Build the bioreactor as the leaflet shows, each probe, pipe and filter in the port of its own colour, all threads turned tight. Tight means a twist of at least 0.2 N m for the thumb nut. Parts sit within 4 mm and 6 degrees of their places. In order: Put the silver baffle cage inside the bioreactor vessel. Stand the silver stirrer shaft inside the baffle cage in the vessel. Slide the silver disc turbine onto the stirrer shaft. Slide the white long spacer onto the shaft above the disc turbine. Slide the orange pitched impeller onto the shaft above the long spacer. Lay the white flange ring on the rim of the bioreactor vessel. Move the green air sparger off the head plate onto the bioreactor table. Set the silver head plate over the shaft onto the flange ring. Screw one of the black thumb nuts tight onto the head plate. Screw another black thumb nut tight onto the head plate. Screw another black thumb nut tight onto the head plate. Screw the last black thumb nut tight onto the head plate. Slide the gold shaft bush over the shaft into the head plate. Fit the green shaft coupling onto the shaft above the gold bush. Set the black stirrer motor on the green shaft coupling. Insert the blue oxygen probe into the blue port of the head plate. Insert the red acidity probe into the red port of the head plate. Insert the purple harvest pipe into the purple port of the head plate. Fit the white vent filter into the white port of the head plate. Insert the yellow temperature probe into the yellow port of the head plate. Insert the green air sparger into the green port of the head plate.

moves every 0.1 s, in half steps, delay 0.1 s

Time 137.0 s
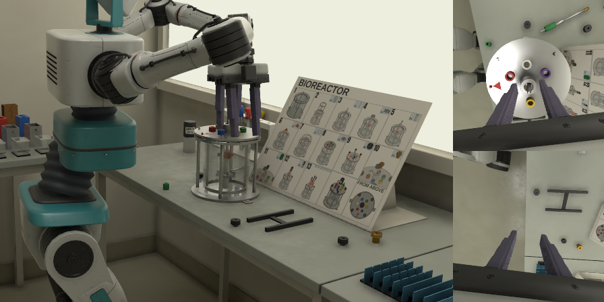C514 R517590645511597479586502550050e501527585 L504597731501600499579500562047e447519780

R574562486505466507500 L483452544506532501500
R576562486506466505500 L470476577508554503500
R576562488506466505500 L464488593510566503500
R574562488505466507500e504522496 L463494597512568503500e448510551
R574564486505466507500 L464494595512568503500e444510548
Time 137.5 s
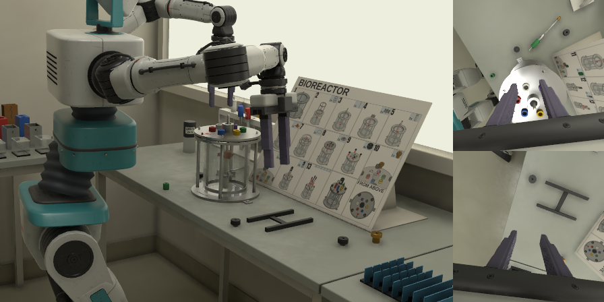C514 R537607641509599487566504575050e502538580 L497588749501600505597498523047e437517788

R576562486506466505500 L464494595512568501500e438514550
R576562488506468505500 L465494597512568499500e430518549
R574562488506468505500 L465494597512570499500e427524546
R574562488506466505500 L466494593510570497500e419528544
R576562488506466505500 L468492591511568495500
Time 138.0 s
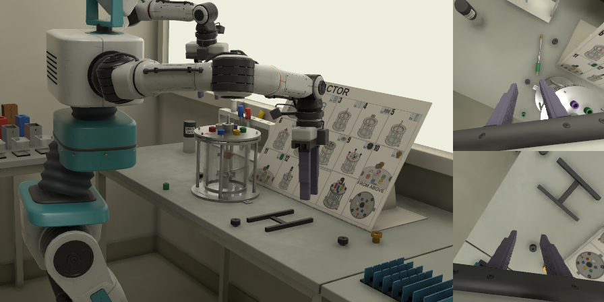C514 R558625637505600494539503592050e505544584 L487586775509599513591498458047e418522802

R574562488505466507500 L468492593511568495500
R572560490506468505500 L468494589511566495500
R561550493504474502500 L474496572508554497500
R547536493504480502500 L480496552506540497500
R526520499504488500500 L491498529504522498500
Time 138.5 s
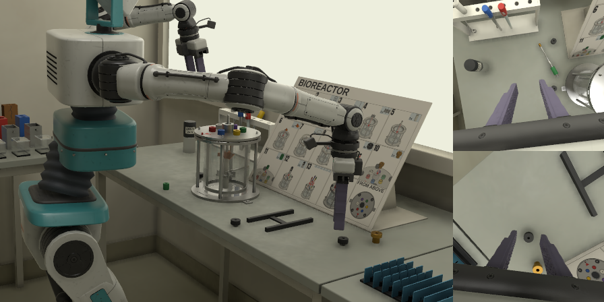C514 R576641633500600499511501599050e512553596 L479585798522597512553499415047e395533811

R508506501
hold
hold
hold
hold
hold
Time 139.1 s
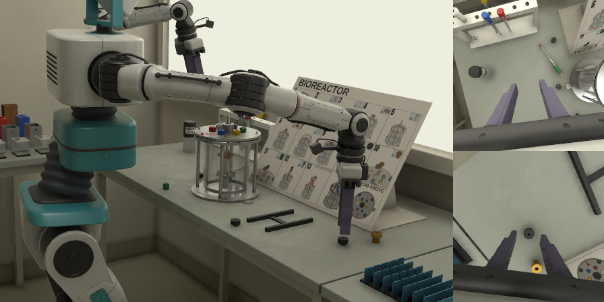C514 R578642633501600500508500600050e513555599 L479585800523597512548500412047e392535811

hold
L502500500
hold
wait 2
R500518502
R502536502498500502500
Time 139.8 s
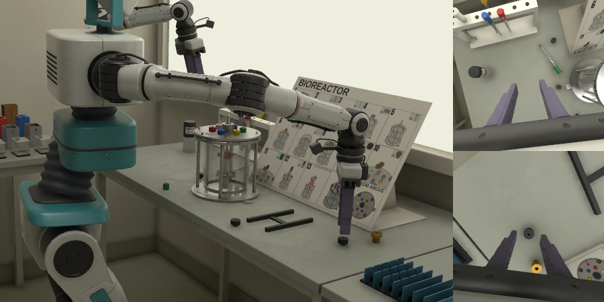C514 R578642633501600500508500600050e513555599 L479585800523597512548500412047e392535811

R502542500
R500536500500500500500
R500522500
hold
hold
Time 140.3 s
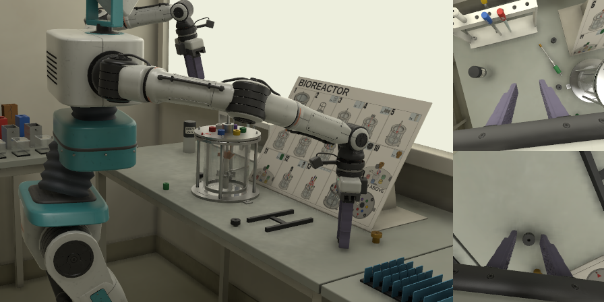C514 R578651633500600500508500600050e514560602 L479585800523597512548500412047e392535811

hold
R500500500500500500460
R500500500500500500460
R500500500500500500460
hold
R500500500500500500471
hold
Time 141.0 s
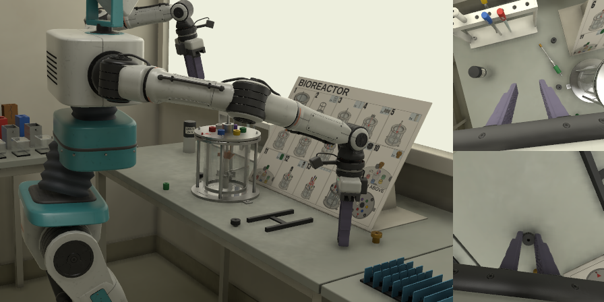C514 R578651633500600500508500600025e514560602 L479585800523597512548500412047e392535811

R498488500
R498466502
R486452515500492500500
R462448538500478500500
R444448554500470500500
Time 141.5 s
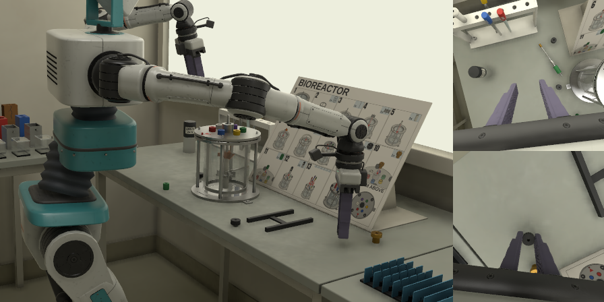C514 R577645634500600500505500600025e514556600 L479585800523597512548500412047e392535811

R437448562500466502500
R435450563500462502500e496464496
R433450565500462502500e496468498
R433448565502464502500e500474504
R435450565502464502500
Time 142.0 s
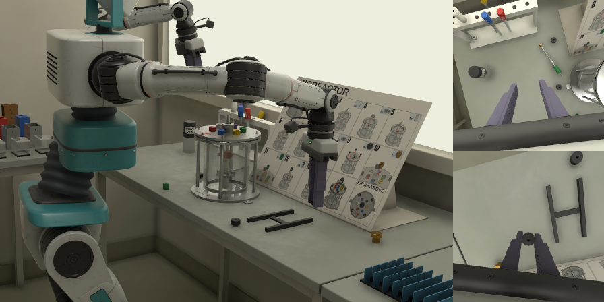C514 R560630651501600499472501596025e512547595 L479585801523597512548500412047e392535811

R435450565500464502500
R435450565500464502500
R435450565500462502500
R433452565500462502500
R432454567500464502500
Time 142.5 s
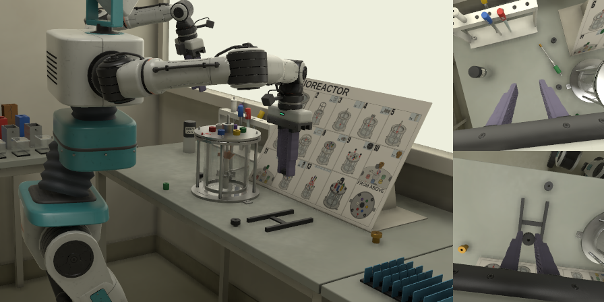C514 R542616669500600499441501580025e513541600 L479585800523597512548500412047e392535811

R432458567500464500500e505470545
R430460569500464500500
R430462569502464502500
R430464569502464502500
R430466569500462500500
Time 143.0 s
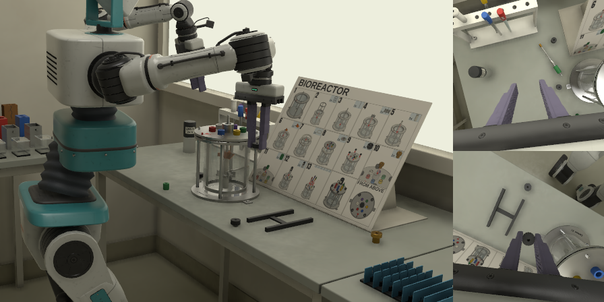C514 R522605688500600499416501555025e515534614 L479585801523597512548500412047e392535811

R430468571500462500500e496474572
R428468571500464502500
R439480560502470502500
R459500542502480500500
R477508524502488500500
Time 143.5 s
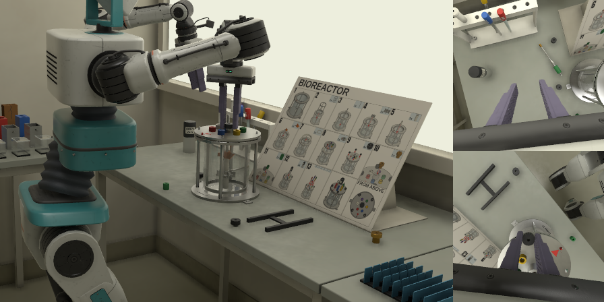C514 R503596707500600499403500524025e514528633 L479585801523597512548500412047e392535811

R491506509
hold
hold
hold
R500514498
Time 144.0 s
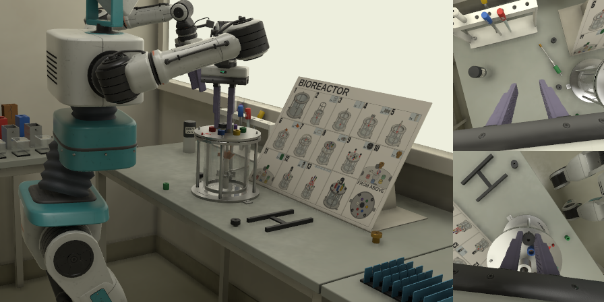C514 R500597710500600500402500518025e513529636 L479585800523597512548500412047e392535811

R500526498
R500526498
R500520500500506500500
R500510500500542500500
R500504500500580500500e494482501
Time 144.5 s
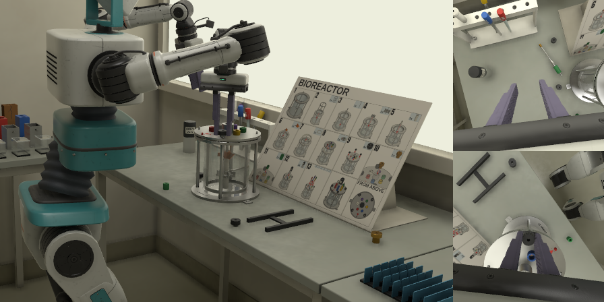C514 R500603710500600500403500524025e514531636 L479585800523597512548500412047e392535811

R500504498500602500500
R500504498500604500500
R500504498500568500500
hold
R500504498500504502500
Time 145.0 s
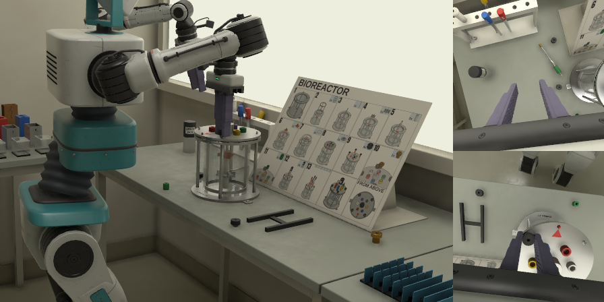C514 R500603710500600500446500584025e513527636 L479585801523597512548500412047e392535811

hold
hold
R500504498500542500500e496490502
R500504498500586500500
R500504498500606500500e490476501
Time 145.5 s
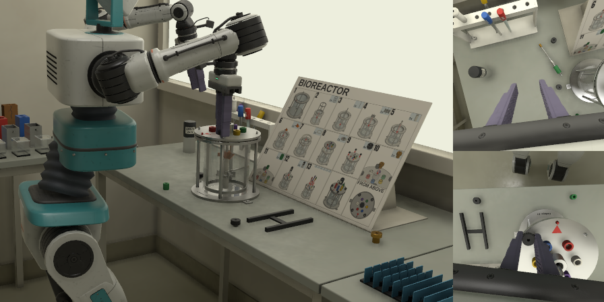C514 R500603710500600500466500594025e512526636 L479585800523597512548500412047e392535811

R500504498500614500500
R500504498500618500500
R500504498500618500500e486472502
R500504498500616500500
R500504498500616500500
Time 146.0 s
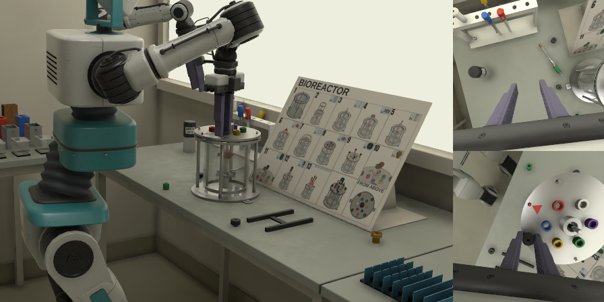C514 R500603710500600500568500574025e509519637 L479585800523597512548500412047e392535811

R500504498500616500500e481468504
R500504498500616500500
R500504498500618500500
R500504500500618500500
R500504500500616500500e470464513
